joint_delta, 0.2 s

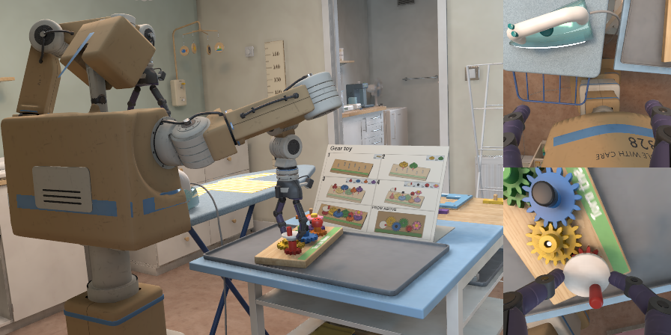R joints 121 51 -125 122 -71 8 -89, 334 -346 88, 0 0 -100, -42 -91 0, 48, tips 0 -33 146, 0 31 146. L joints 169 -2 -118 87 -63 78 -91, 276 69 413, 0 0 -100, 0 -100 0, 126, tips 0 75 146, 0 -74 147. Torso joints 441. Base. Camera -915 -992 489, 85 51 -15, 51 -86 -7

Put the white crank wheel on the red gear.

R497504500499504497496486t500517496i500476493 B500500500
